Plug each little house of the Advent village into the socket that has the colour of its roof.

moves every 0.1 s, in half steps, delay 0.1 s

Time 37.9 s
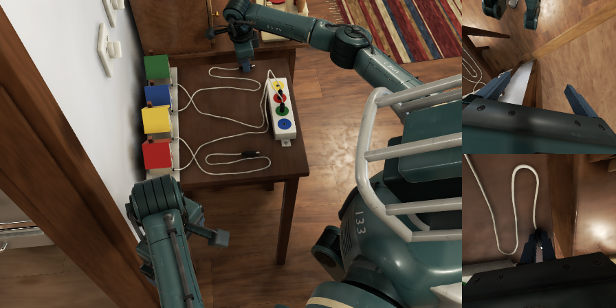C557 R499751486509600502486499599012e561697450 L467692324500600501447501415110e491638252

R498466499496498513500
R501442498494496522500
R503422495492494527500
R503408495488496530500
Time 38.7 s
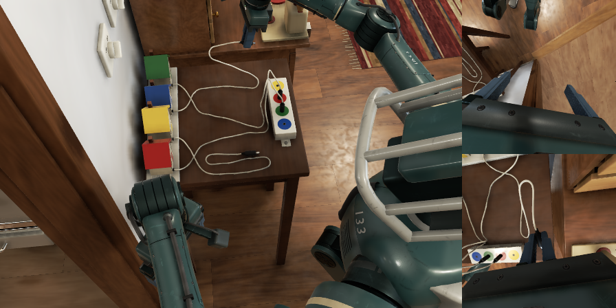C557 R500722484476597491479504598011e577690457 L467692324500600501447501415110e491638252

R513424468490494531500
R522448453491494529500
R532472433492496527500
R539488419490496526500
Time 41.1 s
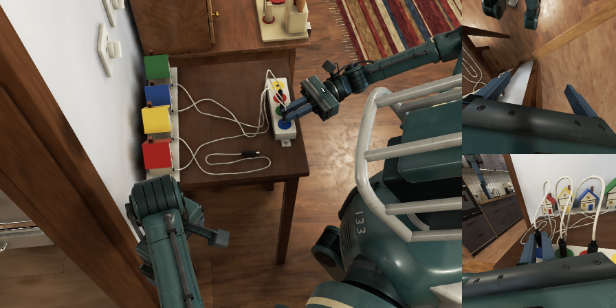C557 R522734428411509454454500589011e637693450 L467692324500600501447501415110e491638252

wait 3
R499500497
R499504497
R500508500
R500510500
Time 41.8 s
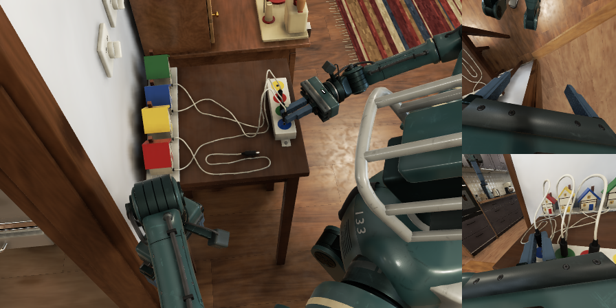C557 R522734428411509454454499589011e636693450 L467692324500600501447501415110e491638252

R500512500498500499500
R500512500
R501512498
R501512498
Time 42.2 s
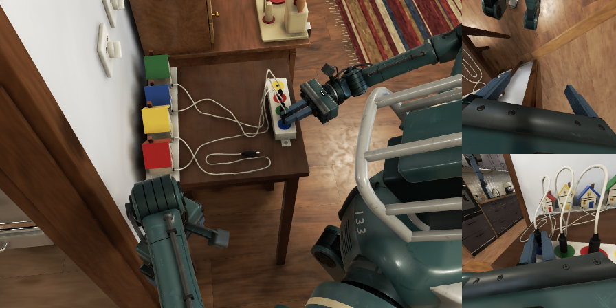C557 R522737428411508454454500589011e635694451 L467692324500600501447500415110e491638252

R502516501
R503518499
R503520499
R503522499
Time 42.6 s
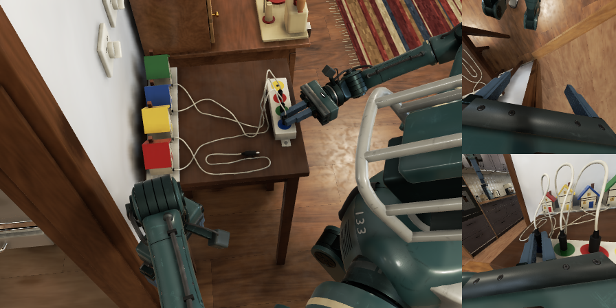C557 R522738428411507454454499589011e634694451 L467692324500600501447501415110e491638252

R503524499
R503526499
R503532499
R499502502501500498500
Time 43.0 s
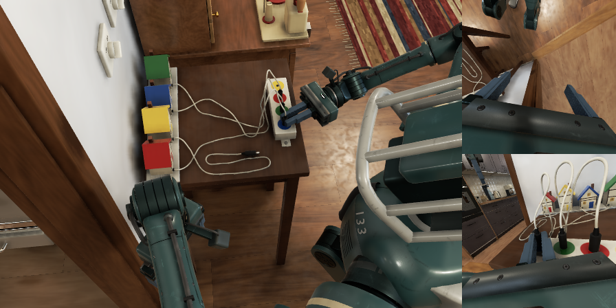C557 R522739428411505454454499589012e634694451 L467692324499600501447501415110e491638252

R500502500501500494500
hold
hold
hold
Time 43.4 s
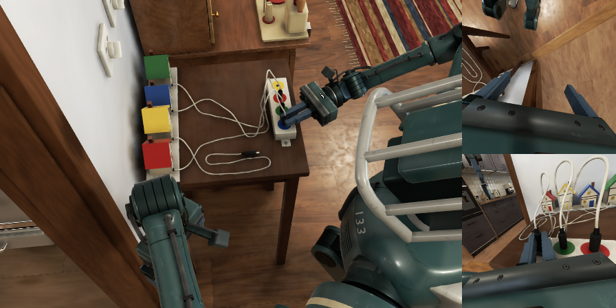C557 R522739428411507454454500589011e634694451 L467692324500600501447501415110e491638252

hold
R501498498502500496500
R501496498
hold
R503496499
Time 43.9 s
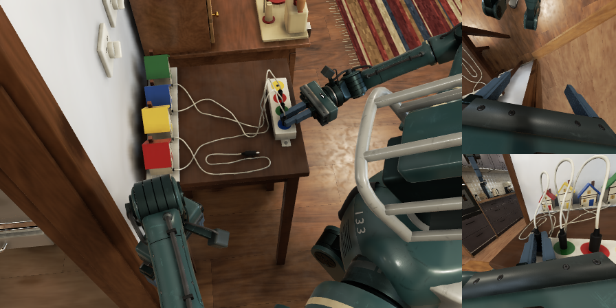C557 R522739428411509454454500589011e634694451 L467692324500600501447500415110e491638252

hold
hold
R500500500500500500500
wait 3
R500500500500500500511
hold
hold
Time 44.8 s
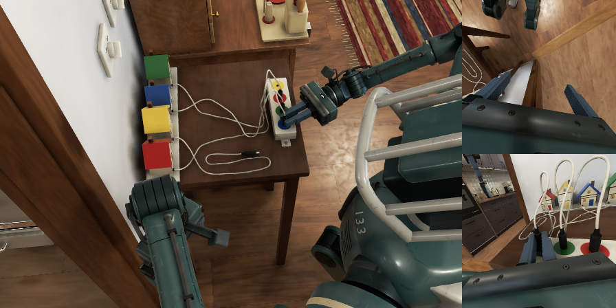C557 R522739428411509455454500589017e634694451 L467692324500600501447500415110e491638252

hold
R505496503501500498500
R517484506503502490500
R523472509505504480503
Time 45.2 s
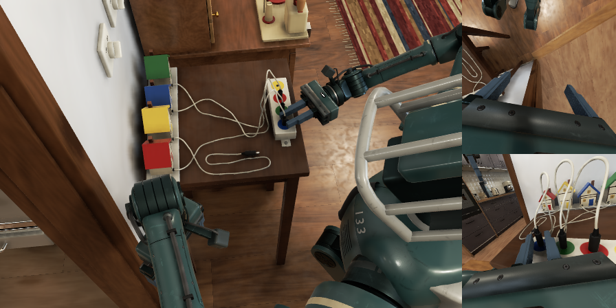C557 R523738428412511455454500589022e635694451 L467692324500600501447500415110e491638252

R520462509507506472500
R514454509508506470503
R505450504506508469500e521464484 Le501500498
R500448500506508469504
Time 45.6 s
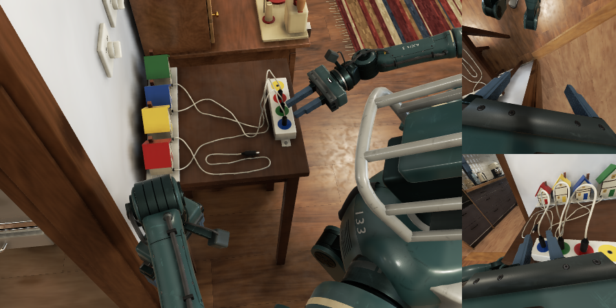C557 R527729430414531460459504591028e644688445 L467692324500600501447500415110e491638252

R496446498508506470500
R496444500508506470503
R496444498506508469500
R493444497507508468500
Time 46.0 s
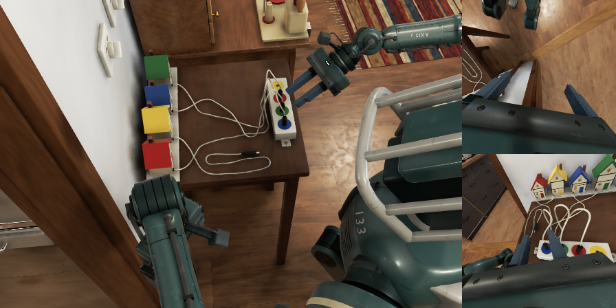C557 R526717429422553466465508593035e644682444 L467692324500600501447500415110e491638252

R485454490509506467500
R474466485508508469500
R463482476507510468500
R451496468507510466500
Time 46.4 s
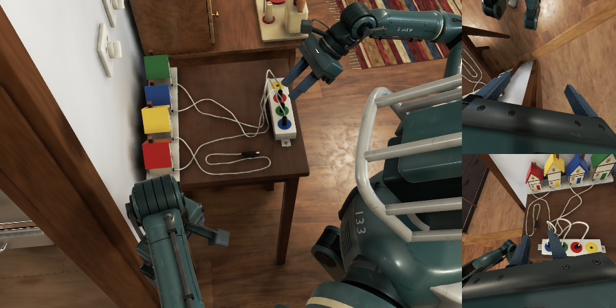C557 R522708427436572474472509596035e630693453 L467692324499600501447500415110e491638252

R444502460509508467500
R443504457509508467500
R446506459509508467500
R450510461509506467500e377470483
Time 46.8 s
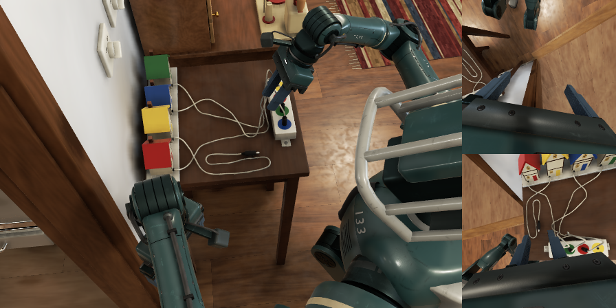C557 R510708418455588483481509598035e593702459 L467692324499600501447500415110e491638252

R458526467509506467500e408458480
R468546474508508469500e439464484
R481572484508508470500e456488486
R490592493508506469500e463504485 Le500504500
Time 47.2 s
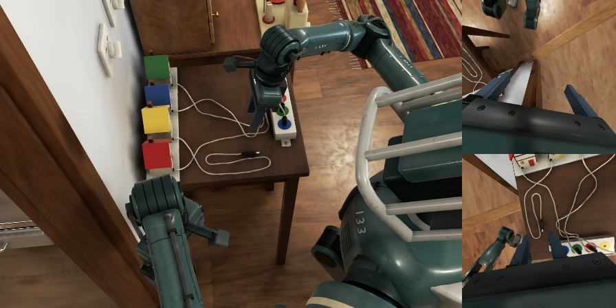C557 R501716412478597491488506599035e571694455 L467692324500600501447500415110e491638252

R493596497508506470500e466506484
R495596496507506472500e469510485
R497586496508506475500e468522483
R498562499507504481500
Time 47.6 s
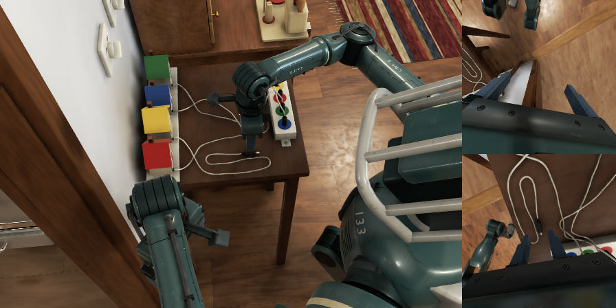C557 R500738411501600498494502600035e563696452 L467692324500600501447500415110e491639252

R499538497503502488500
R500518500
hold
R500500500
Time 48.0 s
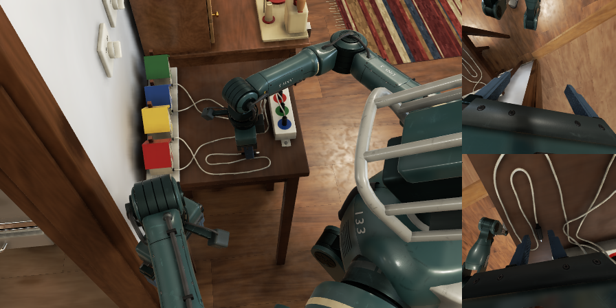C557 R500745411508600500496500600035e559699449 L467692324500600501447500415110e491638252

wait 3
R500500500500502500500
R500506500
R500510500501504498500
R501512498
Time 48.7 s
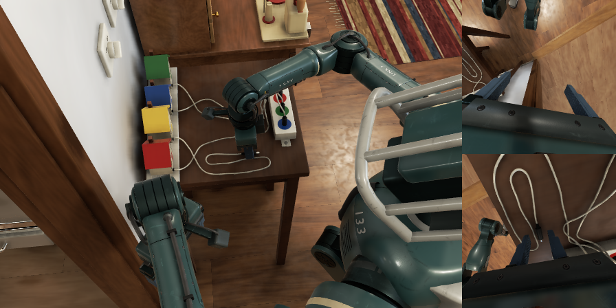C557 R500745411508600500496500600035e559699449 L467692324500600501447501415110e491638252

R501512498500504500500
R500512500
R502510501
R500510500
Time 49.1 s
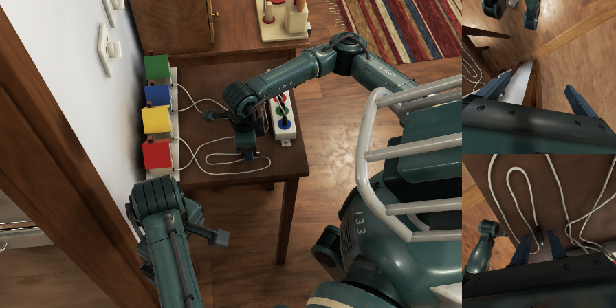C557 R500748410509600500499500600035e559701449 L467692324500600501447500415110e491638252

R500512500
R500512500
R500510500
R500510500
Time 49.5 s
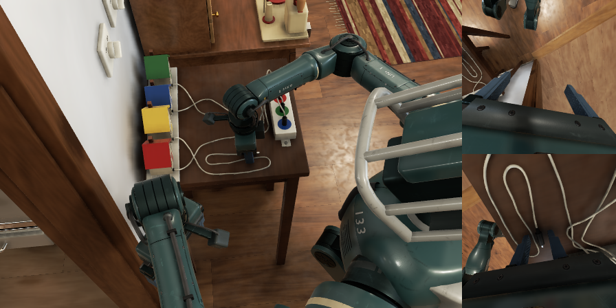C557 R500750410509600500499500600035e559702449 L467692324500600501447501415110e491638252

R500512500
R500500500
hold
hold
